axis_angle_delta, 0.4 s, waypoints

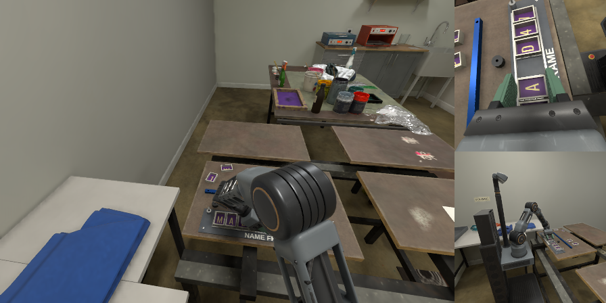R 424 92 32, 1 -80 -60, -100 -1 0, 52. Base. Head 9 37. Camera 26 180 628, 78 12 -61, 15 -99 0

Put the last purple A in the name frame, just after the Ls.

position: 0.0 0.0 0.0; rotation: 0.85 0.47 0.21 0.4; gripper: 6.7
head: -0.1 0.1
